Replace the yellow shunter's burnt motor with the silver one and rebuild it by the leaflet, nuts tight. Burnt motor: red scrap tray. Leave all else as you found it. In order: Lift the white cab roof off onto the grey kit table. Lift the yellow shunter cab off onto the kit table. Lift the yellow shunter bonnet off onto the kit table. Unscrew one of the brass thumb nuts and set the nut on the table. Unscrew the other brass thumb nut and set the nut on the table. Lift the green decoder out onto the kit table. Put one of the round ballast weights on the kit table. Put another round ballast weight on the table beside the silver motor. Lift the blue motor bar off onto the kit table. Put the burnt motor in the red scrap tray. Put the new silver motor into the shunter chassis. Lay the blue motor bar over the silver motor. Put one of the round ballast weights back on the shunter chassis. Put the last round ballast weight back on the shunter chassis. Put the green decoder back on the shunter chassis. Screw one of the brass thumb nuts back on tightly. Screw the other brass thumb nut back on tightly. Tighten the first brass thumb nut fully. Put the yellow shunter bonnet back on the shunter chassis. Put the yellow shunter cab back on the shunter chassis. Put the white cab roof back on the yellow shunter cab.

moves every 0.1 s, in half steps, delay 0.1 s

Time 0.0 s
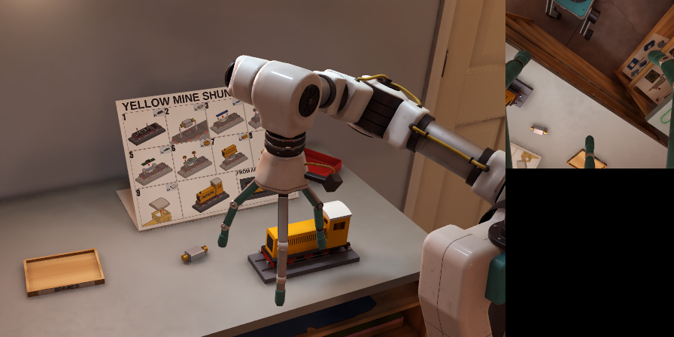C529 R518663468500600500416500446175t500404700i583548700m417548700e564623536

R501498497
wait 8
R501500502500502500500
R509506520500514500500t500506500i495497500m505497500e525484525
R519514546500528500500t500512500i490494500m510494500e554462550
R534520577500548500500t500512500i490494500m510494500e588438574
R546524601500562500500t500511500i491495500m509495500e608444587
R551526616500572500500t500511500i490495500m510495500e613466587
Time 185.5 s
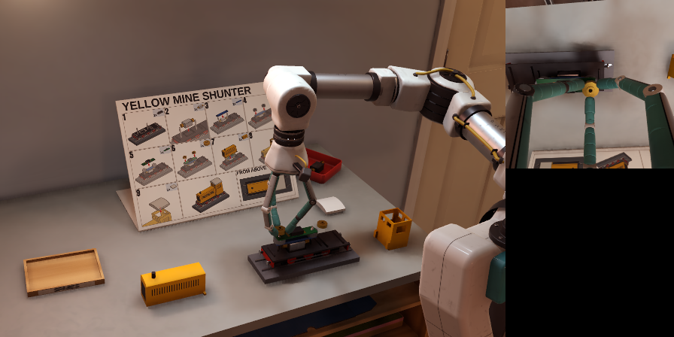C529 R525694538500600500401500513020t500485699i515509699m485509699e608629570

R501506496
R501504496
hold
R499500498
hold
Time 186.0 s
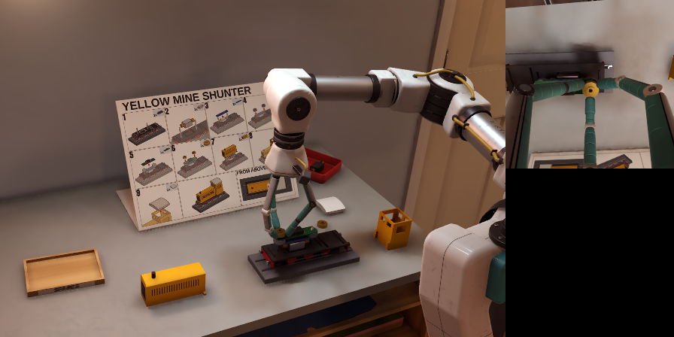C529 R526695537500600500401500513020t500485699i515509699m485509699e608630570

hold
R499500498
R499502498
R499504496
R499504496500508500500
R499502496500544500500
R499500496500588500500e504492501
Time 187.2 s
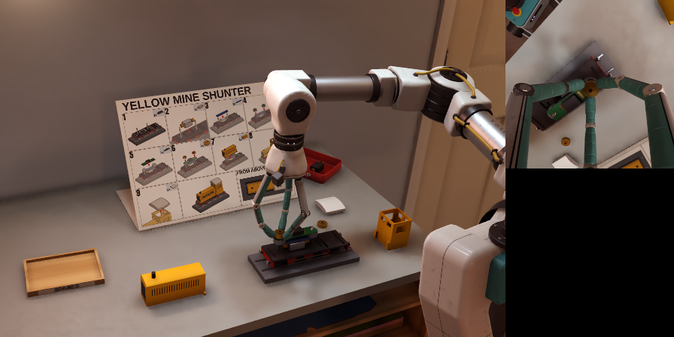C529 R526696537500600500436500577020t500485699i515508699m486510699e608628570

R499498498500648500500
R499500498500648500500
R499500498500648500500
R501500497502648499500i491497497m505494498e503480497
R501500497502648499500
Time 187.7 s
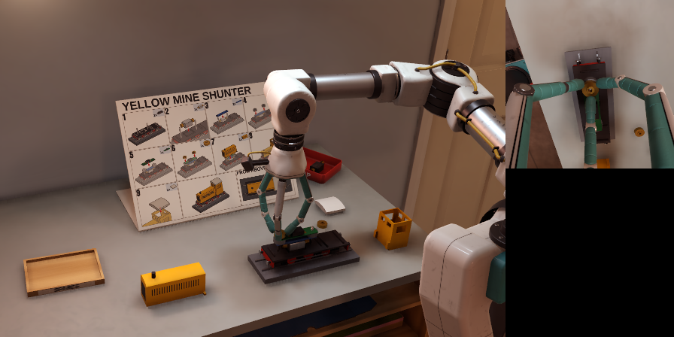C529 R525696537500600500531500595020t500484699i515508699m487509698e608624569

R501498497500648500500
R501498497500648500500
R501498497500648500500
R501500497500648500500m507497498e504476494
R501500497500648500500
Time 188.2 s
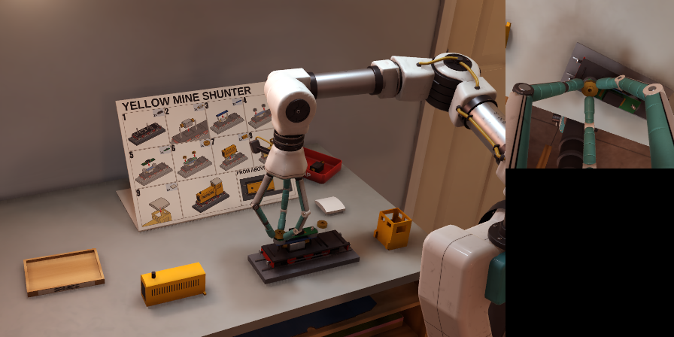C529 R525697537500600500597500525020t500484700i515508699m486508699e609620568

R501498497500648500500
R501500496499648498500
R501500497499648498500
R501500496499648498500i492499498m507495497e501472491
R503500495500648500500
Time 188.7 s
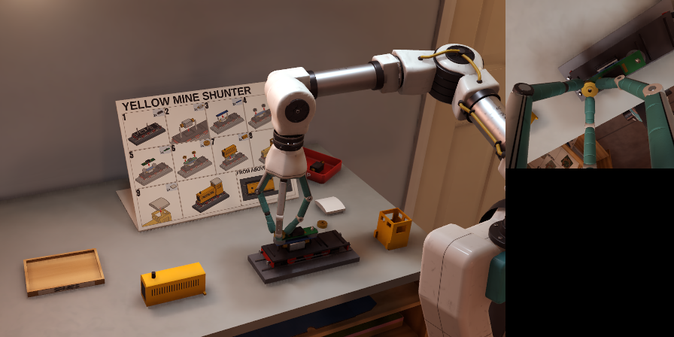C529 R525697538500600500573500431020t500484700i514508698m485509699e609615567

R501500496500648500500
R501498496500648500500i494497498
R501498496500648500500
R501498496500648500500e498470486
R501500496500648500500
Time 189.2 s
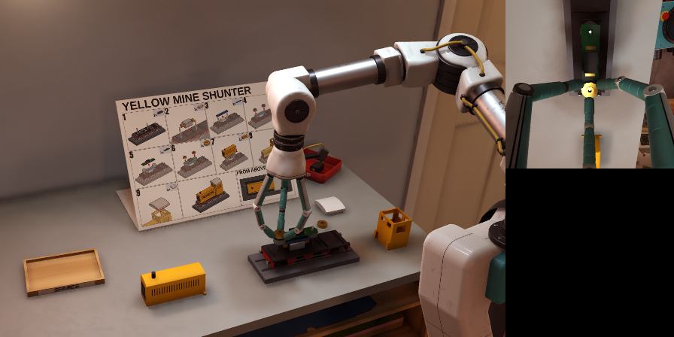C529 R525697538500600500481500402020t500484699i514509698m485508699e609609564

R501498496500640500500
R499498496500602500500
R499498496500560500500
Ri494495499m509496498
hold
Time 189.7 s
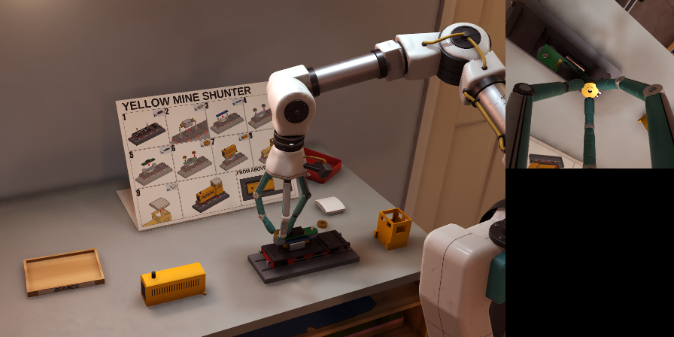C529 R526697537500600500415500448020t500484699i514509698m485508699e609603561

hold
hold
R499490496t500503499i497498499m504498499
R499482496500492500500t500501500i500500499m499500500
R499480496500452500500t500499500i501501500
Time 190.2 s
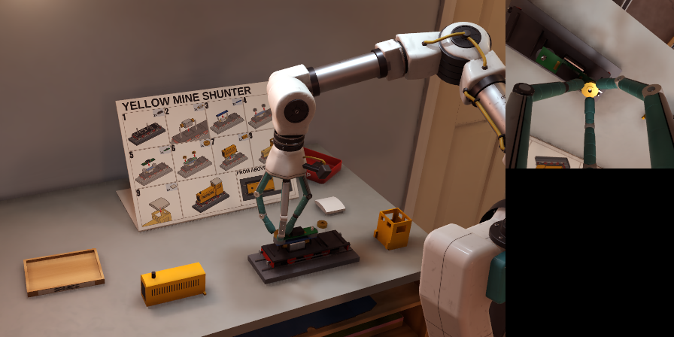C529 R525696537500600500413500451021t500484699i514509699m485509699e609603561

R499484496500404500500t500498500i501501500m499501500e506518511
R499494498500366500500t500496500i503502501m497502500e505528515
R500498500500348500500t500495500i503502500
R499498498500344500500t500497500i503501500
R499498496500342500500
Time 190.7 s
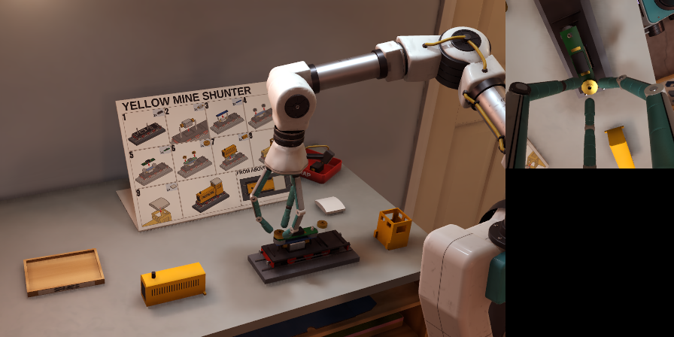C529 R525694537500600500466500406028t500479700i517511699m482510699e609606563

R497498499502342499500
R497498499502340499500
R499498498500340500500
R499498498500340500500e502534512
R499498498500342500500
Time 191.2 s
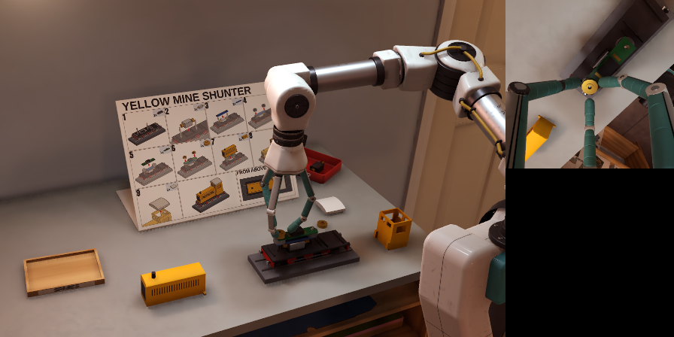C529 R525694537500600500567500426030t500479700i518511699m482511699e609614566

R499498498501342502500
R499498496501342502500e501526508
R501498496500340500500
R499498496500340500500
R499500496500340500500
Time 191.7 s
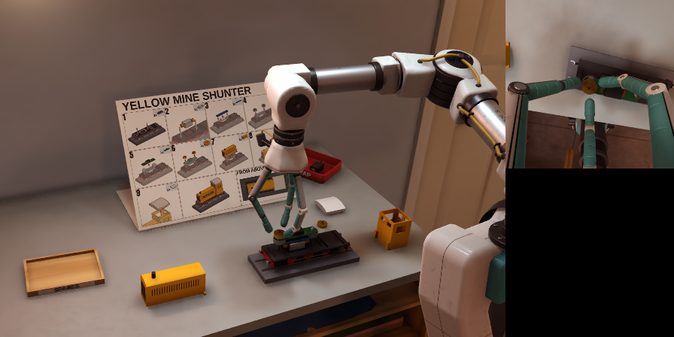C529 R525694537500600500597500524030t500479700i518511699m482511699e609619568

R499500498500342500500
R499498498500342500500e502520506
R501496497501340502500
R499498496500340500500
R499498496500340500500
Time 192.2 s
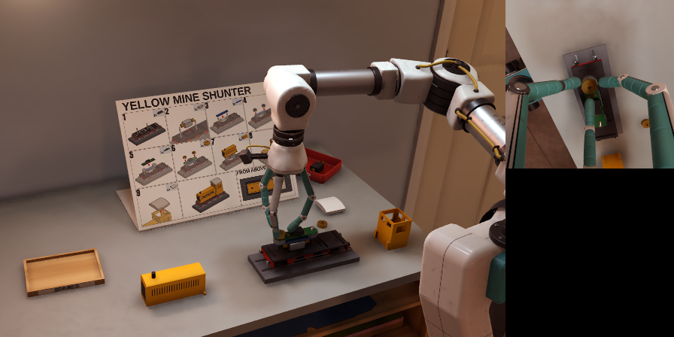C529 R525694538500600500524500597030t500479700i518511699m482511699e608623569

R499498498500342500500
R499498498500342500500
R501500497500340500500e501516504
R499502498500340500500
R499504496500348500500
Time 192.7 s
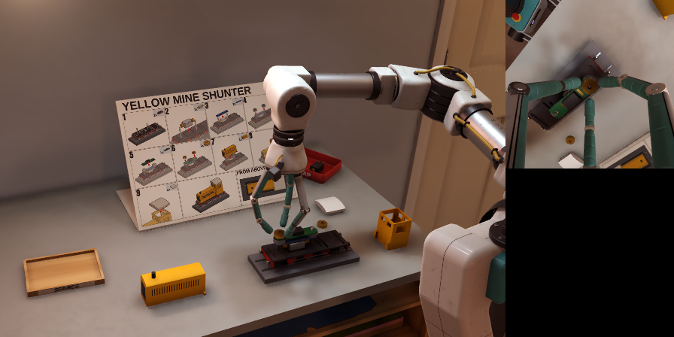C529 R525694538500600500425500567030t500479700i518511699m482511699e608628569

R499506496500390500500
R499510496500436500500
hold
R499506496
hold
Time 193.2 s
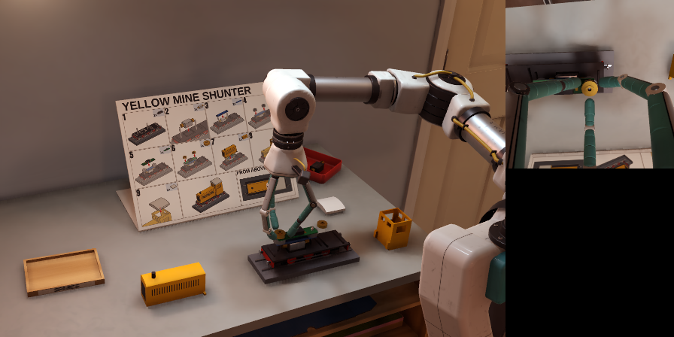C529 R525696537500600500401500513030t500479700i518511699m482511699e607630570

R499502498
hold
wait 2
Rt500505500i496498500m504498500
hold
Rt500505500i496497500m504498500
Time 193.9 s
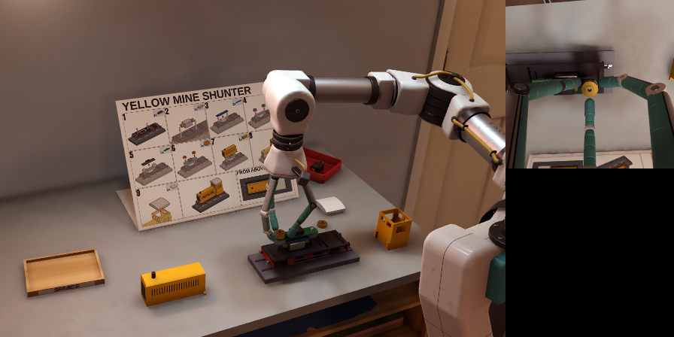C529 R525697538500600500401500513028t500480700i518510699m482510699e607631570

Rt500501500i500499500m504498500
Rt500502500i499499500m501499500
Rt500506498i493496498m506496498
Rt500511497i487493496m510494496
Rt500509497i489494496m509495497
R499498496500524500500m509495497
R499498496500566500500m509494497
R499498496500608500500
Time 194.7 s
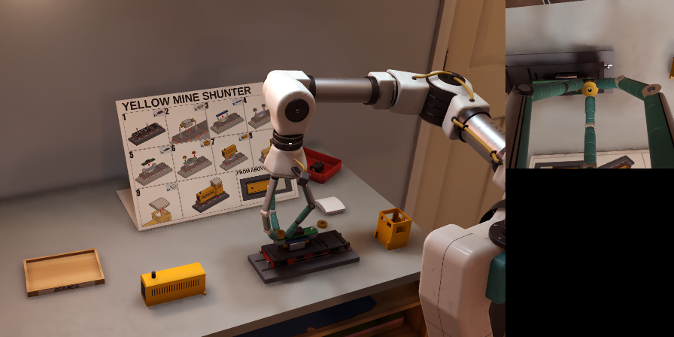C529 R525697538500600500402500518020t500483700i514509699m486509699e607631570

R499498496502634499500t500509497
R499498496502644499500i489495496m509493496e504486499
R499498496502648499500m509492496
R499498498500648500500t500510497i488495496m510492496
R499498498500650500500t500511496i486494495m512491495e508482499
